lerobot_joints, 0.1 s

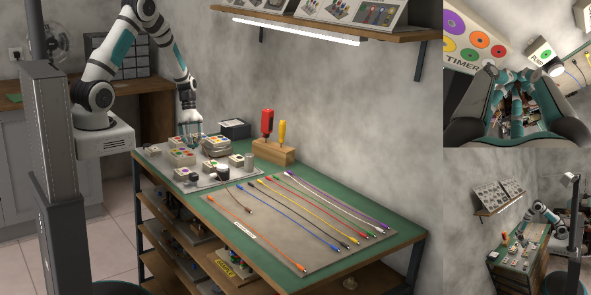R joints -19 33 116 -28 47 142, 479 58 114, -8 -39 -92, -16 -90 40, 5, tips 0 -13 142, 11 -3 145, 6 7 144, -6 7 144, -10 -3 146. Torso joints 750. Base. Camera -352 -1459 817, 50 78 -38, 85 -53 2
{"j1.pos": -19.4, "j2.pos": 32.8, "j3.pos": 116.4, "j4.pos": -28.0, "j5.pos": 47.0, "j6.pos": 141.8, "grip.pos": 3, "thumb_x.pos": 0.0, "thumb_y.pos": -13.2, "thumb_z.pos": 142.3, "index_x.pos": 10.6, "index_y.pos": -3.3, "index_z.pos": 145.5, "middle_x.pos": 6.1, "middle_y.pos": 7.4, "middle_z.pos": 143.7, "ring_x.pos": -6.0, "ring_y.pos": 7.1, "ring_z.pos": 143.8, "little_x.pos": -10.0, "little_y.pos": -3.5, "little_z.pos": 145.6, "t1.pos": 750.1, "forward.pos": 0.0, "left.pos": 0.0, "turn_left.pos": 0.0}

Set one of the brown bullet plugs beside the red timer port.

{"j1.pos": -23.3, "j2.pos": 36.0, "j3.pos": 112.8, "j4.pos": -27.1, "j5.pos": 49.7, "j6.pos": 145.5, "grip.pos": 20, "thumb_x.pos": 0.0, "thumb_y.pos": 10.4, "thumb_z.pos": 123.8, "index_x.pos": -31.4, "index_y.pos": 9.8, "index_z.pos": 100.0, "middle_x.pos": -17.6, "middle_y.pos": -24.0, "middle_z.pos": 104.4, "ring_x.pos": 17.5, "ring_y.pos": -24.6, "ring_z.pos": 104.4, "little_x.pos": 31.0, "little_y.pos": 9.8, "little_z.pos": 100.6, "t1.pos": 750.1, "forward.pos": 0.0, "left.pos": 0.0, "turn_left.pos": 0.0}
